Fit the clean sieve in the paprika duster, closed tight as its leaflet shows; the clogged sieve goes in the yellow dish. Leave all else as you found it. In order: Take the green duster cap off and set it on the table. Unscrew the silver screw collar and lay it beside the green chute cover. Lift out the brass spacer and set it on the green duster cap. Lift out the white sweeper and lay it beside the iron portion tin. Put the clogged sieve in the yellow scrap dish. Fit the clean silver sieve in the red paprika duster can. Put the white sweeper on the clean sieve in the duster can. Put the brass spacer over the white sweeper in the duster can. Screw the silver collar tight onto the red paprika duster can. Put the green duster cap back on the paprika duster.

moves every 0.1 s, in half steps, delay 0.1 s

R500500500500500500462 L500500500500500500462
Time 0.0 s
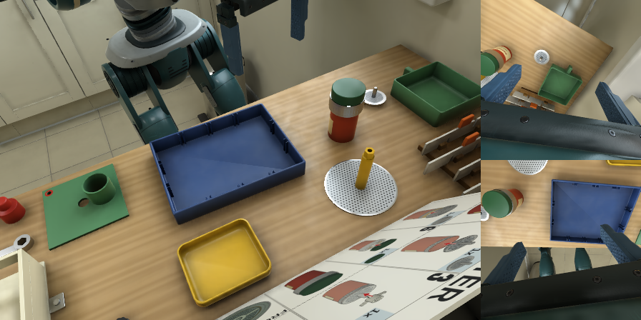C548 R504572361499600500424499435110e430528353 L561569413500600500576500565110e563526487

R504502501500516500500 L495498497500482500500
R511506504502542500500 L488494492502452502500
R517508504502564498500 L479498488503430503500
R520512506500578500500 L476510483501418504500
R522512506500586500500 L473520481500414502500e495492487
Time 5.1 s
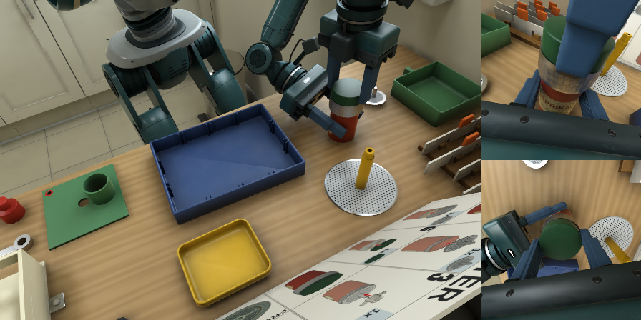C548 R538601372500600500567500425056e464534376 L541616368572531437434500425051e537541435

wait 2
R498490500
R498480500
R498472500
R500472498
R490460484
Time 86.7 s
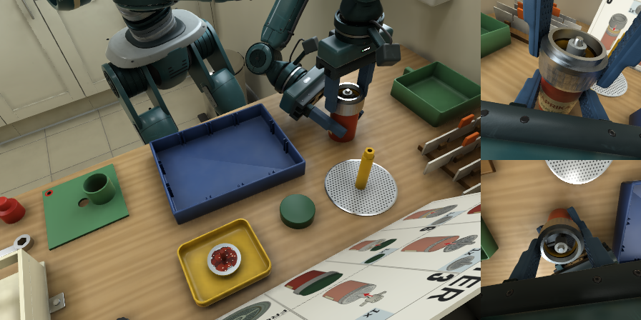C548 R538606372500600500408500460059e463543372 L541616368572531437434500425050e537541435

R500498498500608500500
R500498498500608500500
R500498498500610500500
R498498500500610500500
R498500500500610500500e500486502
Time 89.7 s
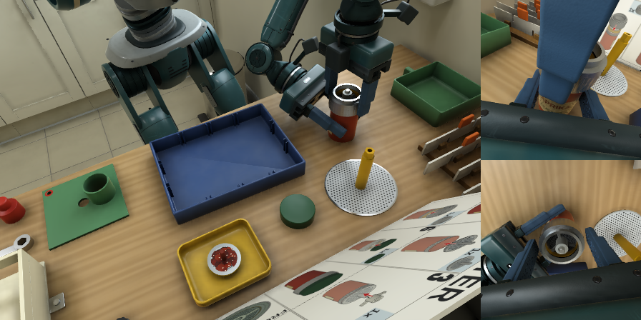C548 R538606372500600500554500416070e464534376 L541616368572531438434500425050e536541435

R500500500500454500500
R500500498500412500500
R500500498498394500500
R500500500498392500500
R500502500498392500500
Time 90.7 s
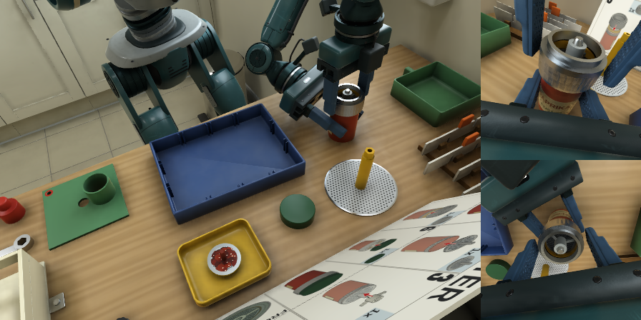C548 R538606372500600500576500565070e463539374 L541616368572531438434500425050e537541435

R500500500498390500500
R500500502498390500500
R500502500498392500500
R500500500500392500500
R500500500500392500500e500500500
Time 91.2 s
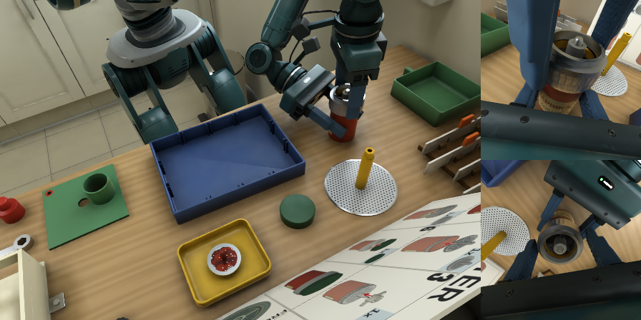C548 R538607372500600500483500599070e463541373 L541616368572531438434500425050e537541435

R500500500498392500500
R500498500498390500500
R500500500500390500500
R500500500500392500500
R498500500498392500500
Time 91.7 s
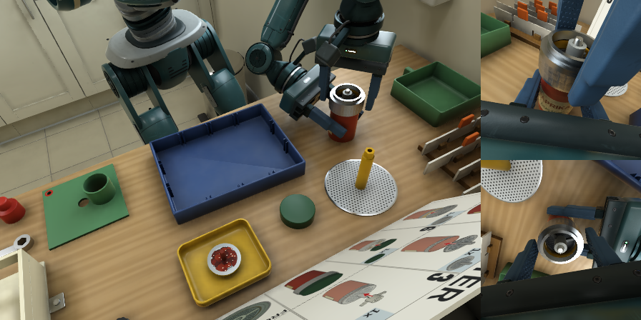C548 R538606372500600500406500535070e463542373 L541616368572531438434500425050e537541435

R498500500498392500500
R500502498498392500500
R500500500500390500500
R500500500498390500500
R500500500498392500500
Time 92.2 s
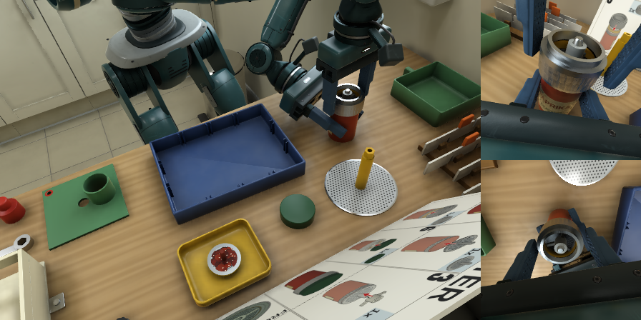C548 R538606372501600500423501437070e462544372 L541616368572531438434500425050e537541435

R500500502498400502500
R500500500500438502500
R500500500500478500500
hold
R500500500500500500476
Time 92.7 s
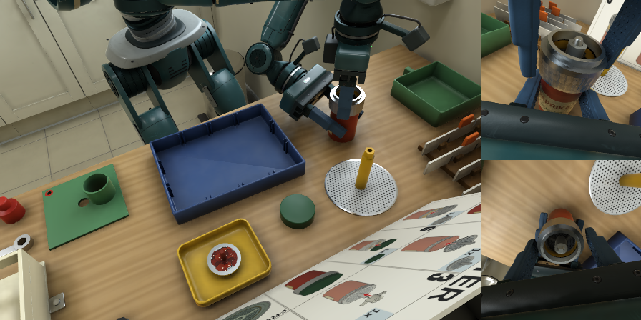C548 R538606372500600500471500404070e463545372 L541616368572531438434500425050e537541435

hold
hold
hold
hold
hold
R500500500500544500500
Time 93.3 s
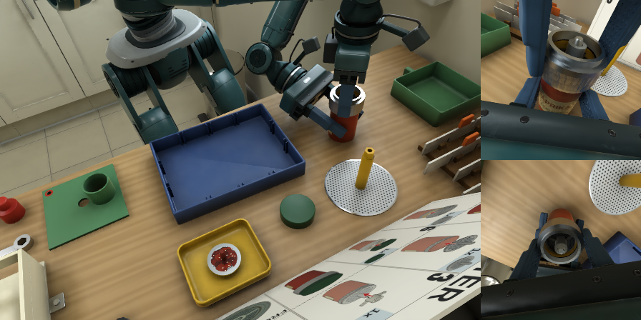C548 R538607372500600500471500404059e463545372 L541616368572531437434500425050e537541435

R500500500500590500500
R500500500500604500500e503488503
R500500500500606500500
R500500500500606500500
R500500500500606500500
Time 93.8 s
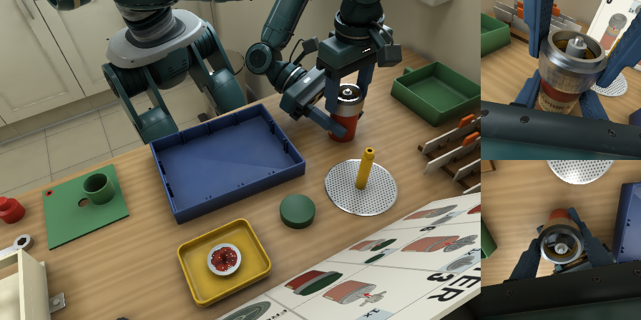C548 R538607372500600501409500458059e463544373 L541616368572531437434500425050e537541435

R500500500500606500500
R500500498500606500500
R500498498500606500500
R498498498500606500500
R498500500500606500500
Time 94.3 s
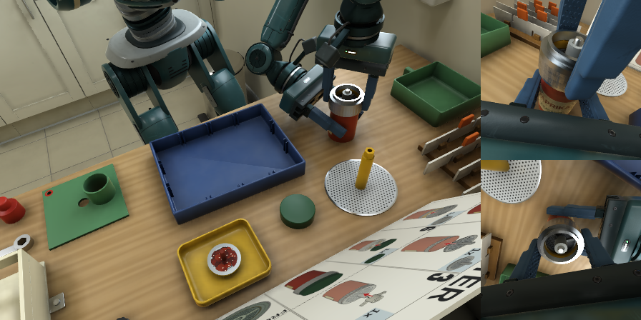C548 R538607372500600501416500554059e463543373 L541616368572531437434500425050e537541435

R498500500500606500500
R500500500500606502500
R500498500500604502500
R498498500500604500500
R498498500500606500500
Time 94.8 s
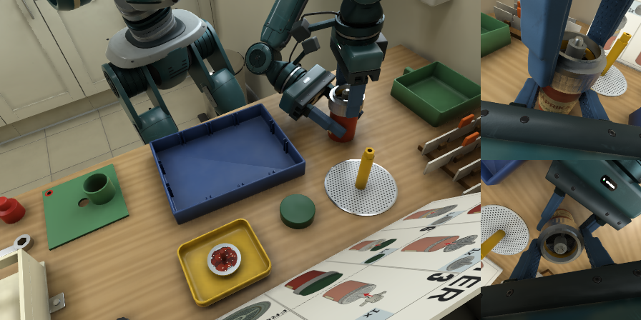C548 R538607372501600500501500600059e463541373 L541616368572531437434500425050e536541435

R498500500500606502500e504486509
R498500500500606502500
R498498500500606502500
R498498500500606502500
R498498502500606502500
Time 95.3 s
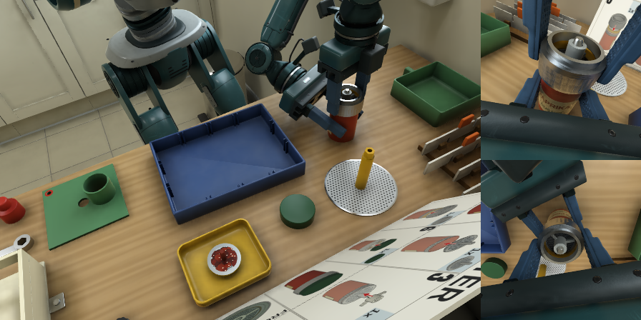C548 R538607372501600500585499552059e463539374 L541616368572531437434499425050e537541435

R498498502500606502500
R498498502500606502500
R498498502500606502500
R500498502502606500500
R500498500502598500500
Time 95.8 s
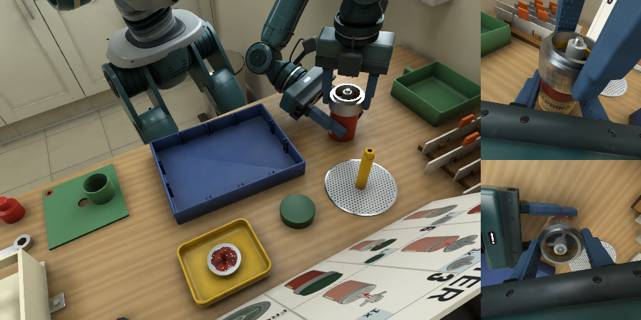C548 R538607372500600500589500455059e464537375 L541616368572531437434499425050e537541435

R500498500500560502500
R500498502500522502500
hold
hold
R500498500500504500512
hold
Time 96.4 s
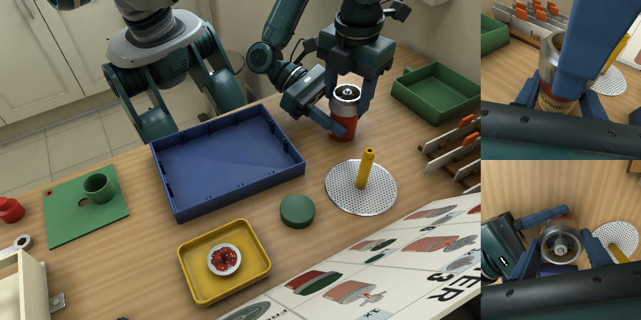C548 R538607372500600500568500427059e464536376 L541616368571531436433500426050e537541435

hold
hold
R498498500
R498480500
R500462500
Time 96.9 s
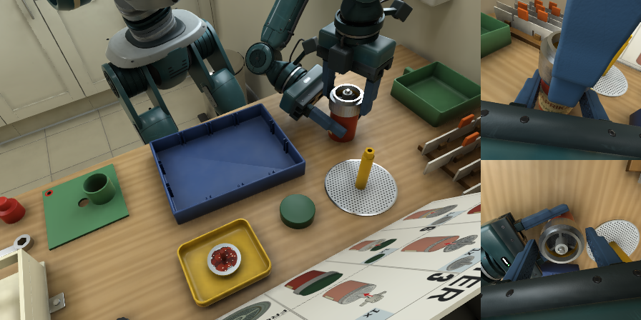C548 R538606372500600500567500426071e464536376 L541616368572531438434500425050e536541435

R500454500
R497456497
R484464471
R467478444
R455498424
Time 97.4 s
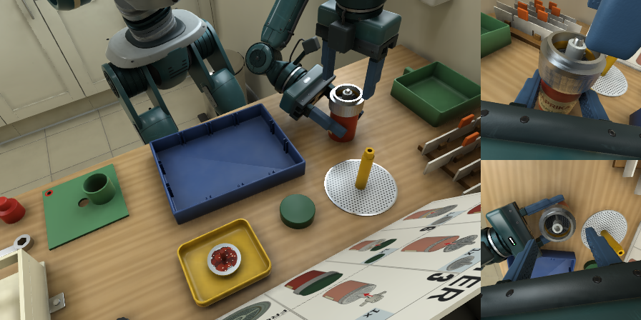C548 R535595368500600500567500426071e462530375 L541616368572531437434500425050e537541435

R451516414
R449524413500498500500
R448526411
R448526411
R451530412
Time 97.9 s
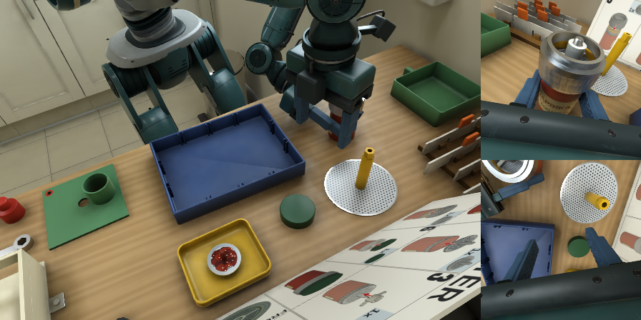C548 R522600344500600500568500426071e450531363 L541616368572531438434500425050e537541435

R457546421
R464564436
R477566460e496534491
R490558482e506526499
R499534496e504516501
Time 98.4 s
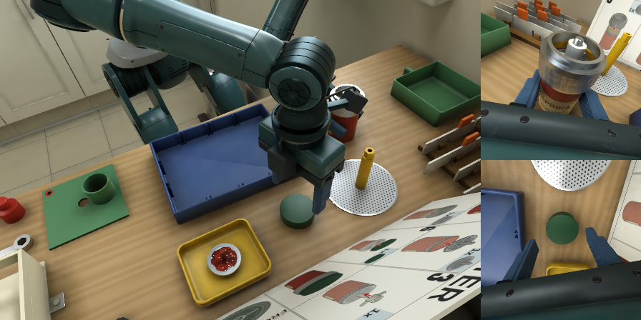C548 R512615327500600500568500426071e445540357 L541616368572531438434500425050e537541435

hold
hold
hold
hold
R500518498
R500536498
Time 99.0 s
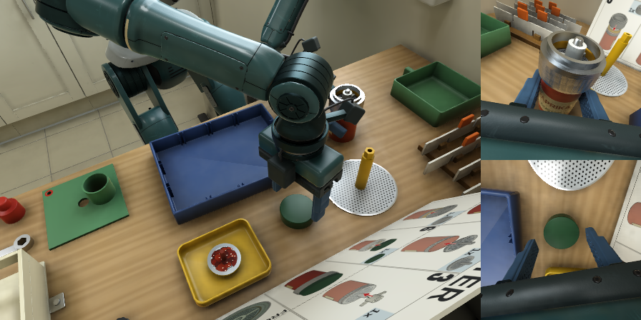C548 R512618327500600500568500426071e446542357 L541616368572531438434500425050e536541435

R500538500
R500528500
hold
R500504500
R500500500500498500473
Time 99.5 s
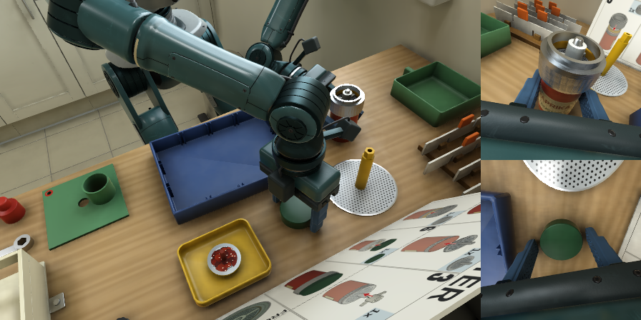C548 R512625327500600500568500426071e447547358 L541616368572531438434500425050e537541435

hold
hold
hold
hold
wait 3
R500488500
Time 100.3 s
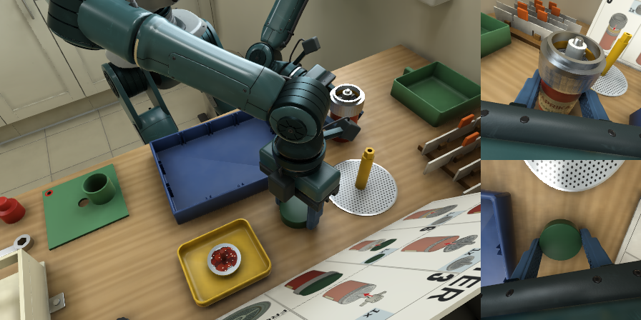C548 R512625327500600500568500427056e447547358 L541616368572531438434500425050e536541435

R500472502
R503444505
R507422513
R516412529
R527418549
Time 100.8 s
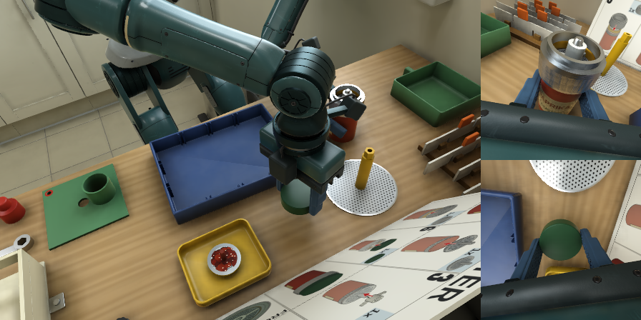C548 R513614328500600500568500427056e446540357 L541616368572531438434500425050e536541435

R537438570
R547458584
R552470589
R552472591
R552474591
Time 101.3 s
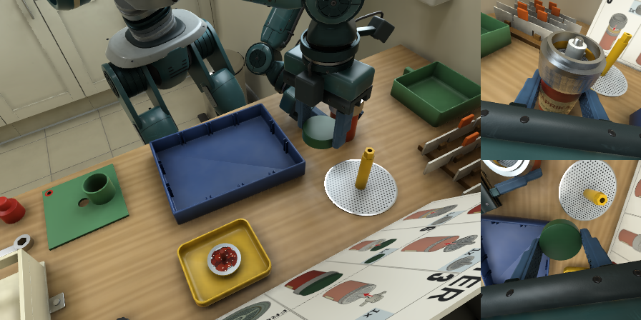C548 R524598347500600500568500427056e451531364 L541616368572531438434500425050e536541435

R552478589
R546496580
R539514567
R522520538
R508516510
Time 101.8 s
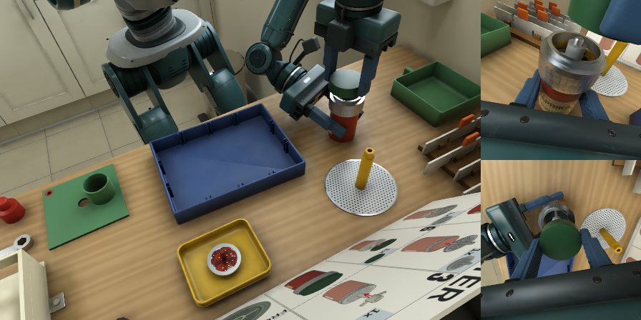C548 R537595370499600500568500427056e462530376 L541616368572531438434500425050e536541435

R500510500
hold
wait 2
R500500498
R500502498
R500510500
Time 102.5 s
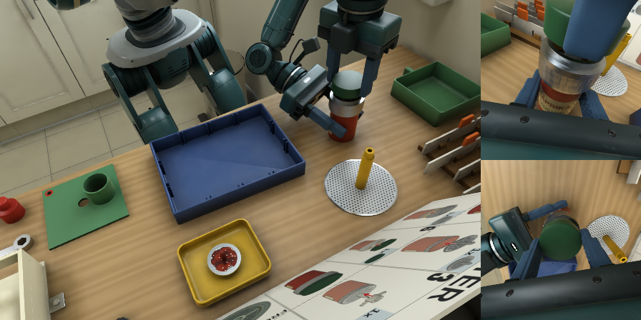C548 R538597371500600500568500427056e463531376 L541616368572531438434500425050e536541435

R500514500
R500516500
R500516500
R500516500
R500516500
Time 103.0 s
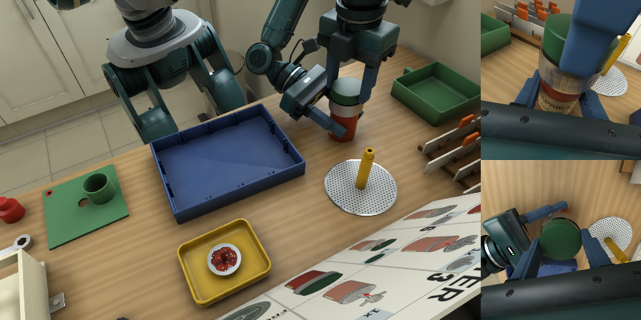C548 R538601371500600500568500427056e463533376 L541616368572531438434500425050e536541435

R500518500
R498516500
R498504500
R498494500
R498492500
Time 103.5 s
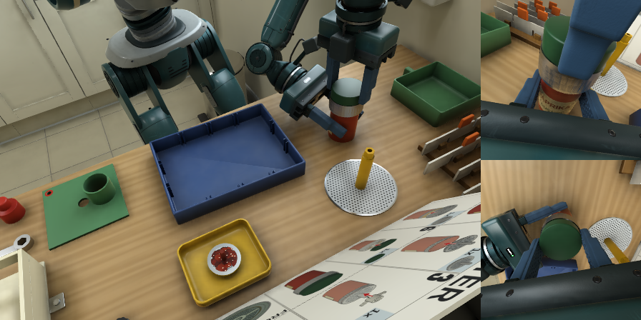C548 R538601371500600500568500427056e463533376 L541616368572531437434499425050e537541435

hold
hold
hold
R500494500500500502512
hold
hold
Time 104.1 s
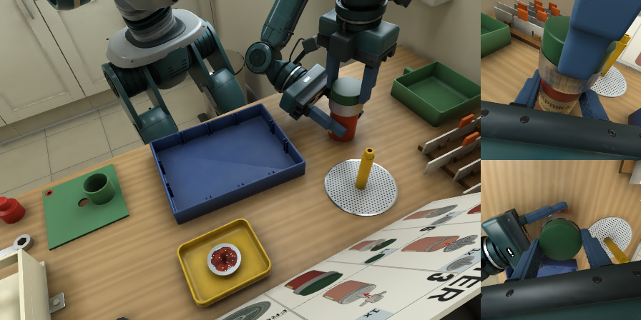C548 R538600371500600500568500427060e463533376 L541616368572531438434500425050e537541435

R498502500500500500500
L500500500500500500522
hold
hold
L500500500
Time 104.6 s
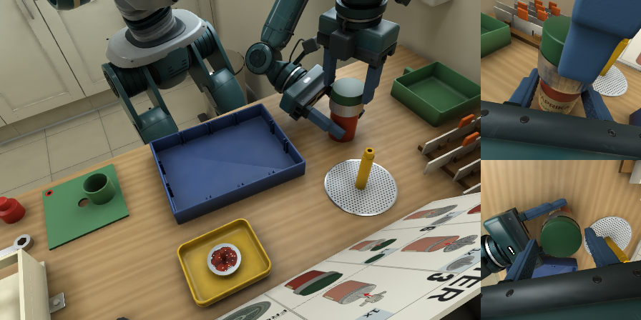C548 R537600371500600500568500427068e463533376 L541616368572531438434500425063e537541435

hold
hold
R500496500 L497498503
R500478500 L481492516
R500456502 L464484530
R497434505 L457478538e491482498
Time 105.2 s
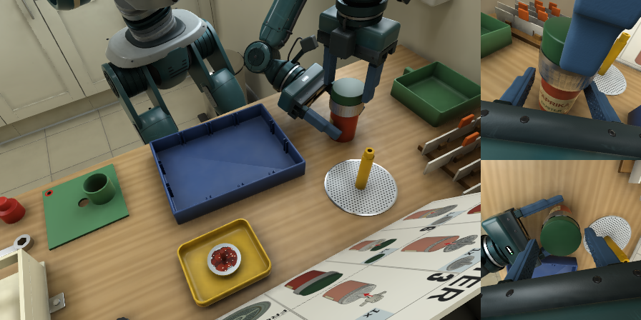C548 R537598371500600500568500427068e463532376 L540616369572531437434500425072e536540435

R490424510e488454509 L455476540e489478496
R476434521 L450464543
R468456531 L446452546
R478480521 L451454541
L464464530
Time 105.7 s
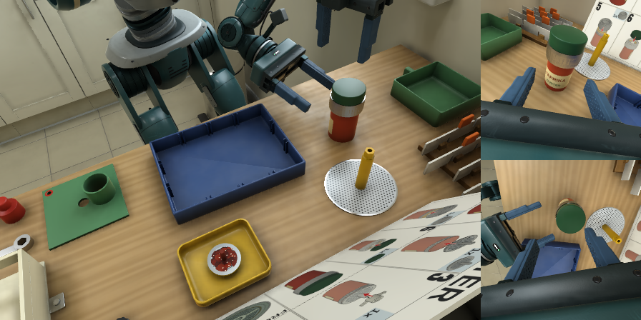C548 R533582376500600500568500427068e458520376 L526606381572531437434500425072e534534435

R500502500 L481480516
hold
hold
R500500500
hold
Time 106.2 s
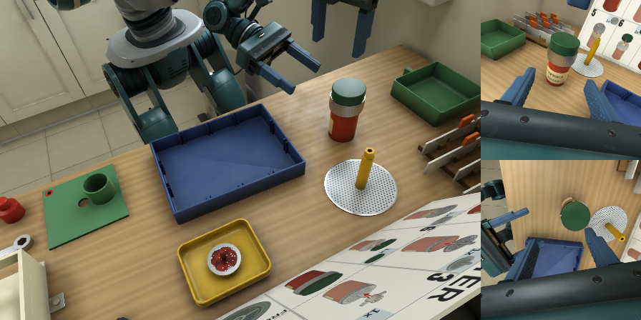C548 R532581377500600500568500427068e457519376 L521601385572531437434500425072e533531435

hold
hold
hold
hold
hold
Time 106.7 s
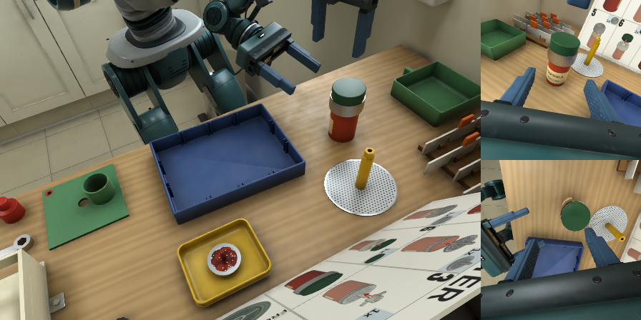C548 R532581377500600500568500427068e457519376 L521601385572531437434500425072e533532435

done
